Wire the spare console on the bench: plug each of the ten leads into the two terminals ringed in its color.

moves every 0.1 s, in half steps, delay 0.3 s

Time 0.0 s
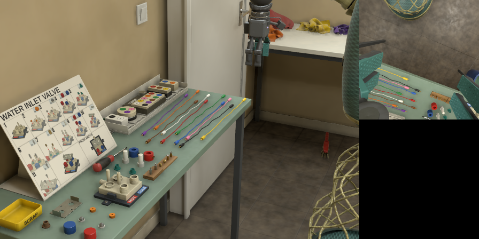C524 R566637682500600500465500406112e593557798

hold
B500500502
B500500507
B500500513
B500500520
R501500498 B500500528
B500500534
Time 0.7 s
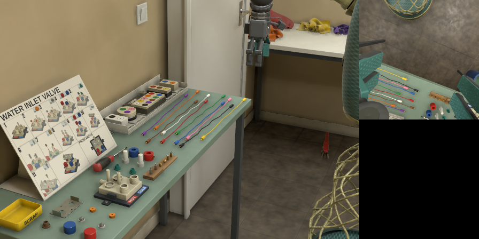C524 R566637681500600500466500406112e593557797

B500500540
R501500498 B500500546
B500500552
B500500557
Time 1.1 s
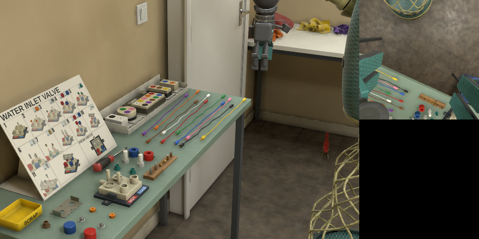C524 R569637669500600500475500403112e586557788

R501500498 B500500562
R501500498 B500500567
B500500571
R501500498 B500500575
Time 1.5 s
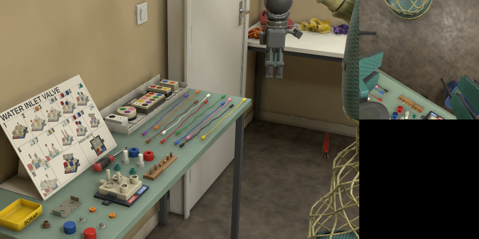C524 R576637649500600500491500400112e574557770

B500500578
B500500581
B500500583
B500500584
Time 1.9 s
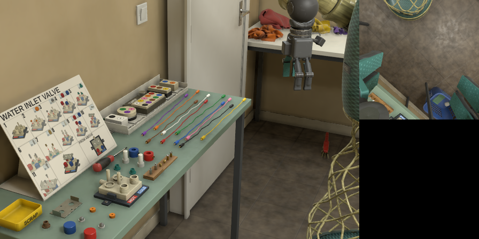C524 R591637623500600500512500401112e563557742

B500500585
B500500585
B500500585
B500500585
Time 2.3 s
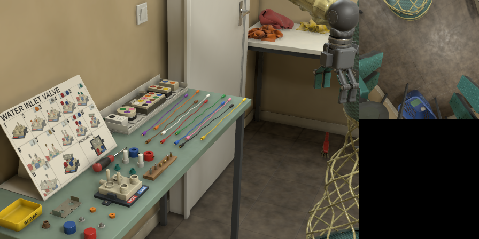C524 R614637599500600500536500407112e558557708

B500500584
B500500581
B500500579
B500500577
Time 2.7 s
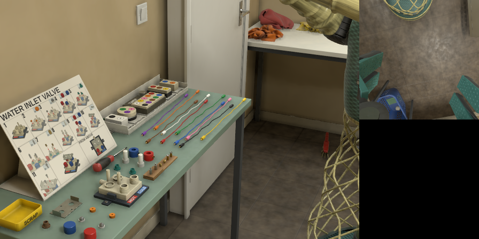C524 R643637581500600500559500419112e561557672

B500500573
B500500569
B500500565
B500500560
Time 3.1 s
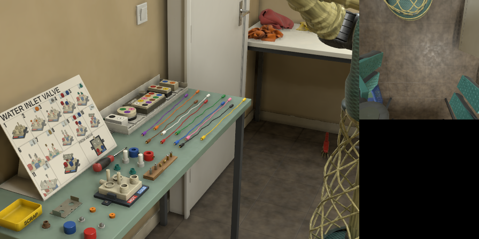C524 R673637572500600500576500435112e572557640

B500500554
B500500549
B500500543
B500500537
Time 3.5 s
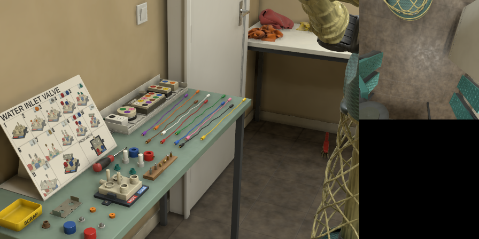C524 R696637569500600500586500449112e587557617

R498500499 B500500531
B500500525
B500500518
R497498501 B500500510
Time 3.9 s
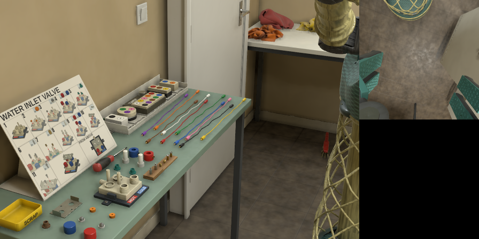C524 R713637570500600500592500461112e600557603

B501500504
B505500500
B513500499
B523500500
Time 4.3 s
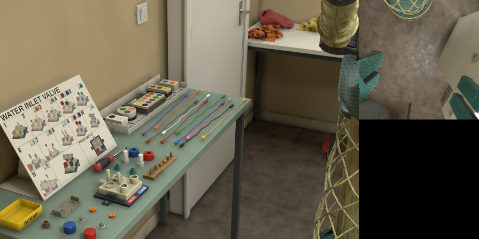C524 R721637571500600500594500466112e605557597

B532500500
B539500500
B546500500
B553500500
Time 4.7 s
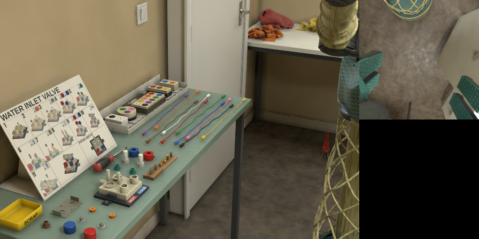C524 R718637565500600500594500466112e603557592

B558500499
B562500499
B565500500
B567500500
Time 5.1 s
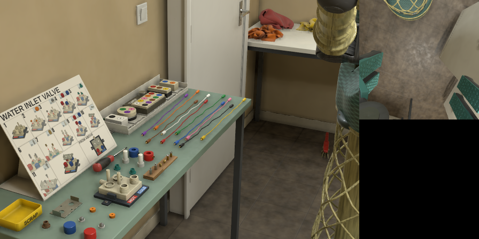C524 R712637548500600500594500466112e597557574

B567500500
B565500500
B562500500
B559500500
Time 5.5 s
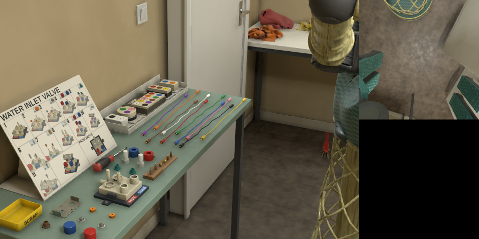C524 R701637518500600500594500466112e587557548

B554500500
B547500500
B540500500
B532500500
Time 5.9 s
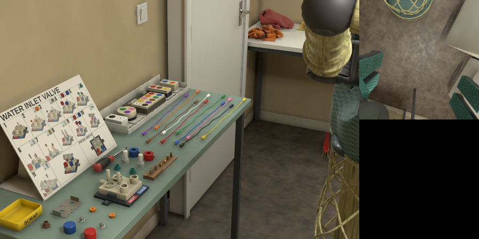C524 R692637494500600500594500466112e578557523

B524500500
B515500500
hold
B501500496
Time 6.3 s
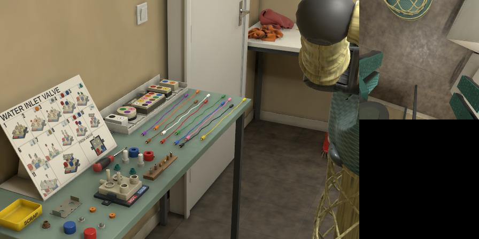C524 R687637478500600500594500466112e572557506

B499500490
B499500484
B500500477
R498500499 B500500470
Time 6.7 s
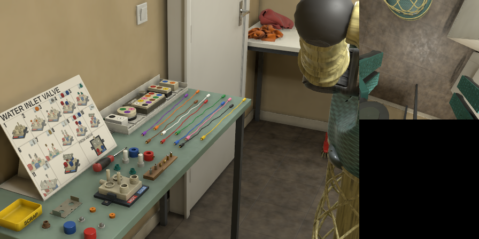C524 R686637476500600500594500466112e570557503

B500500464
B500500459
B500500453
B499500447
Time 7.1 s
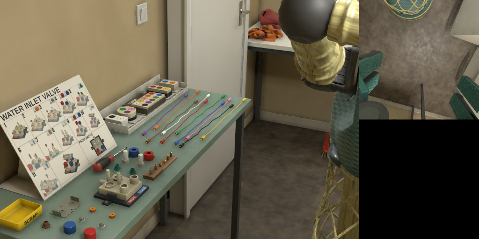C524 R675637475500600500591500458112e564557509

R499500502 B500500442
B500500437
B500500433
B500500429
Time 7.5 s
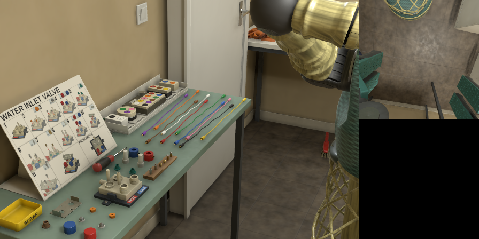C524 R655637474500600500584500446112e551557524

R499498502 B500500425
B500500422
B500500420
B500500418
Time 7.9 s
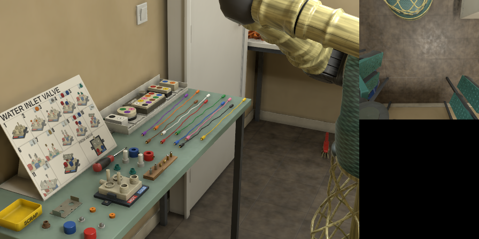C524 R628637479500600500571500430112e536557548

B500500416
B500500415
B500500414
R500500500 B500500414
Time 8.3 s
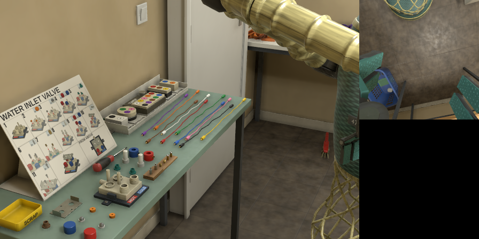C524 R598637492500600500552500415112e526557581

B500500415
B500500416
B500500417
B500500418
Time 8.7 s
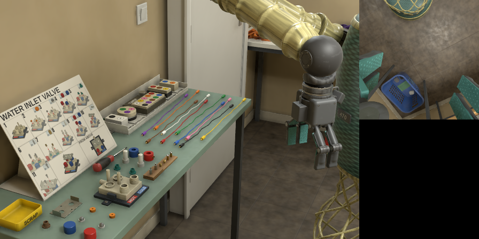C524 R570637513500600500529500404112e523558617

B500500421
B500500424
B500500428
B500500432
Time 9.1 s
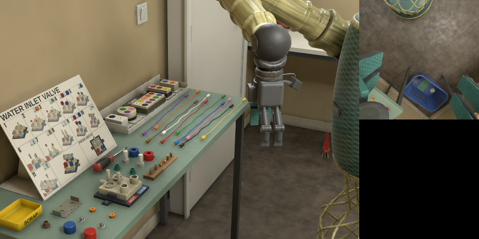C524 R550637539500600500504500400112e530558652

B500500436
R501500498 B500500440
B500500445
B500500451
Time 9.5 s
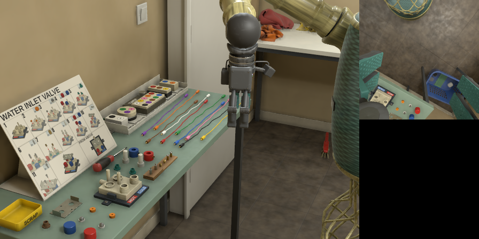C524 R537637565500600500483500401112e542558680

R501500498 B500500457
B500500463
B500500468
R501500498 B500500475
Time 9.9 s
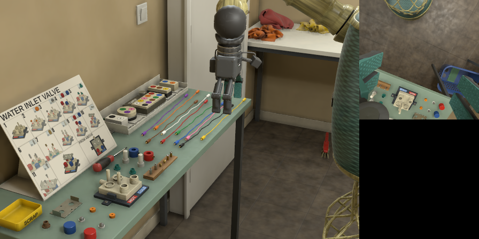C524 R532637585500600500467500405112e556558699

B500500481
B500500488
R499498496 B500500494
hold
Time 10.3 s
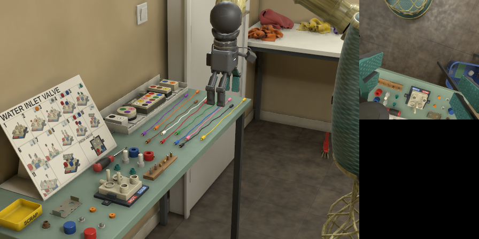C524 R531637597500600500459500409112e565558709

R501500498
hold
hold
hold
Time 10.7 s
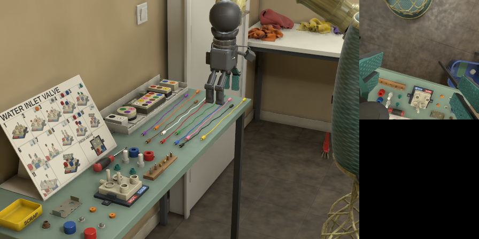C524 R530637598500600500458500409112e567557711

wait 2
R497500503500502500500
R489500513500504500500
R482502523499508502500
R472504535497510501500
R466504546497514501500
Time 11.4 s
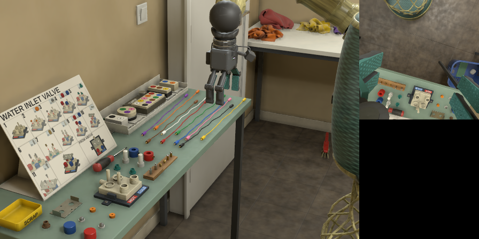C524 R530637598500600500458500409112e567557711

R458506558497518501500
R451508570497520501500
R448510582497524501500e524506550
R445512596499526502500
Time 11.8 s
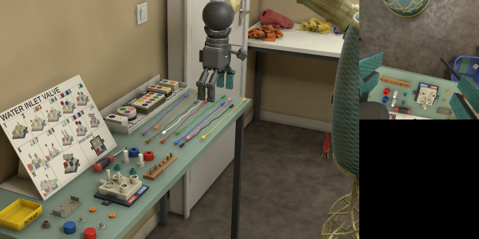C524 R525638606499600499450499413112e569559717

R444514606499528504500
R444520618497530503500
R444524631497534501500
R449528641499536502500e543516567
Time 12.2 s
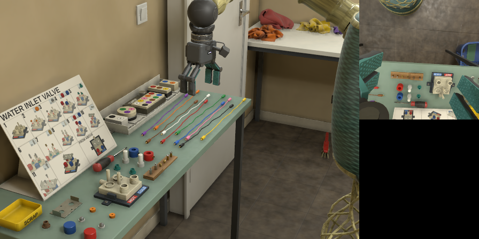C524 R513640623498600497436497423112e574561727

R457532650499536502500e548516566
R463534656499536502500e553522570
R471542665500538500500e555528571
R479546672500538500500e557528569
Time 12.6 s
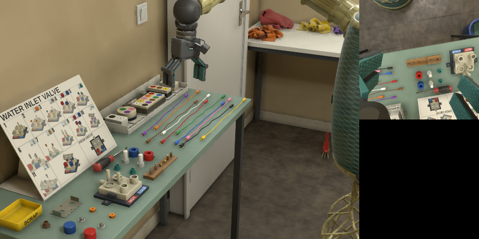C524 R502645651496600496419495441112e582566742

R491548674500538500500e562526567
R502552671500538500500
R514556669501538498500
R523558668501536498500
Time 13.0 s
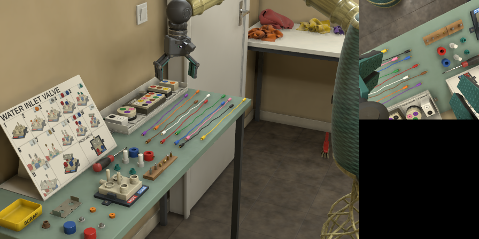C524 R495654686495600496406494466112e593572758

R531558662503534499500
R540558654503534499500
R545558643503532497500e561522539
R551556633501530496500
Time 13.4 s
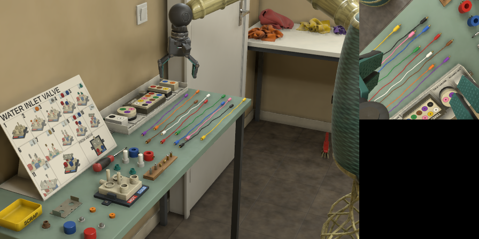C524 R497666723495600496400495493112e607579771

R553554621501526496500
R553550608503524497500
R553546595503522497500
R549540581503520497500
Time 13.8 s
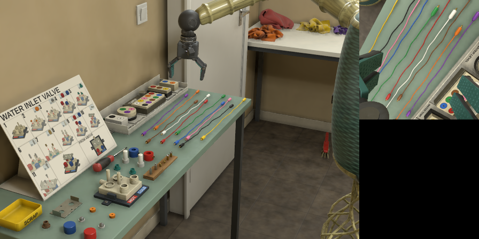C524 R506678755496600498402497517112e621585781

R545534568501516496500
R537528552501512498500
R529522539503510499500
R521514526503508499500
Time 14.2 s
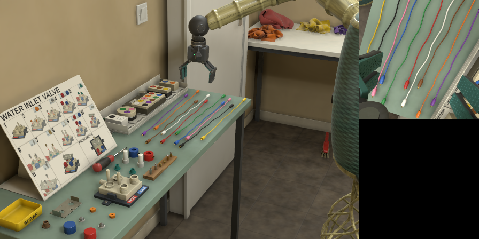C524 R516688775498600499405499532112e631591786

R510506514
hold
hold
hold
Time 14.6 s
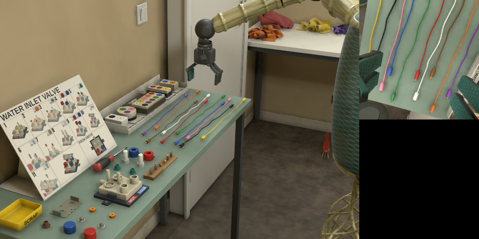C524 R524694786500600500409500541112e637593789

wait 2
R499498497
hold
R501498498
R501498498
hold
R499506497500500500460
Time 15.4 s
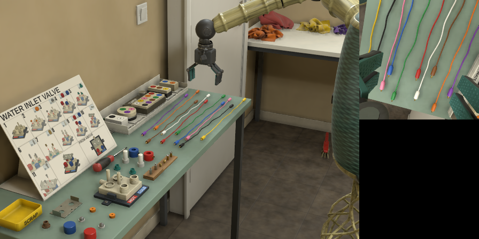C524 R525694787500600500409500541112e637593789

R498532499500500500460
R496558501500500500460
R495564503500500500460
R496550501500500500460
R501526498500500500462
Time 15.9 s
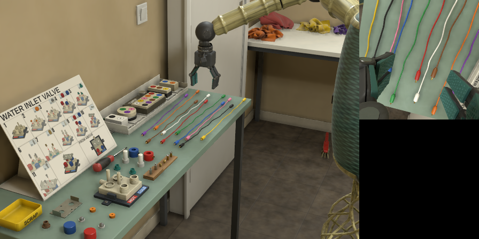C524 R524697786500600500409500541086e636594789

R501506498
hold
hold
hold
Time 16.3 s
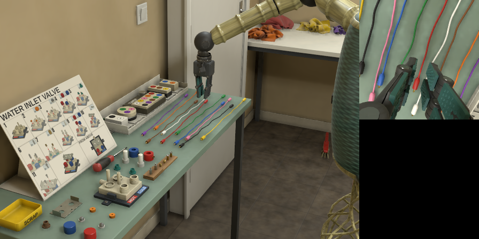C524 R524708787500600500409500541020e633599788

hold
R501502503
R504524520
R506548538500498500500
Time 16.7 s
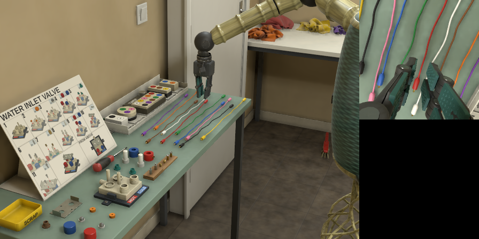C524 R524708787500600500409500541020e633599788

R507554530
R504544514
R500522500
hold
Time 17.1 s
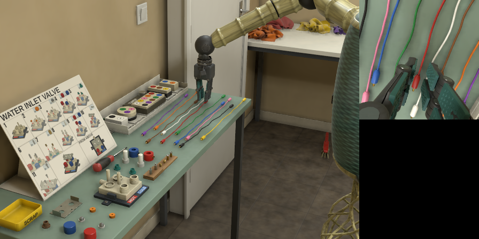C524 R524715792500600500408500540020e632602789

R501504498
hold
hold
R500502500500500500481
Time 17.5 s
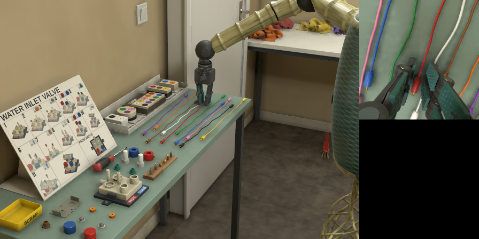C524 R525719793500600500408500540020e631605789

hold
hold
hold
R501492498500502500500
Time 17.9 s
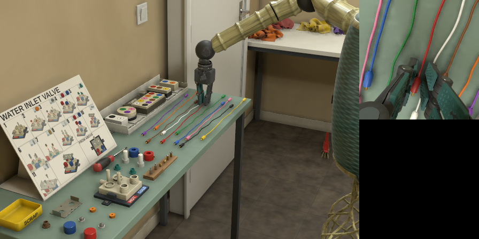C524 R524719793499600500408500540016e631605789

R498460499501504503500
R489434503506512508500
R476434509511526518500
R465452511514538528500
